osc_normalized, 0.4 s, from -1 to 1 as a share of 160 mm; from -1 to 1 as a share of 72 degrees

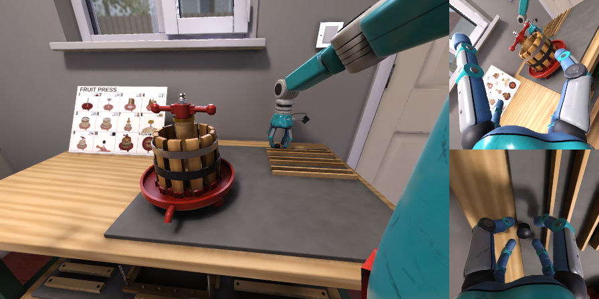R 436 -692 33, 1 1 -100, 19 98 1, 45, tips 0 -29 123, 30 0 123, 0 29 123, -30 0 123. L 457 12 216, 13 -98 -13, -99 -12 -8, 120, tips 0 67 123, 93 0 112, 0 -66 123, -93 0 112. Base. Head -46 24. Camera 141 -67 298, 63 -66 -41, -72 -70 0

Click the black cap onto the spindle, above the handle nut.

[-0.002, 0.002, -0.037, 0.000, 0.000, 0.000, 0.30, 0.000, 0.013, 0.003, -0.016, 0.000, 0.003, 0.000, -0.018, 0.000, 0.019, 0.000, 0.003, 0.000, 0.000, 0.000, 0.000, 0.000, 0.000, -0.90, 0.000, 0.000, 0.000, 0.000, 0.000, 0.000, 0.000, 0.000, 0.000, 0.000, 0.000, 0.000, 0.000, 0.000, 0.000, 0.000, 0.000]
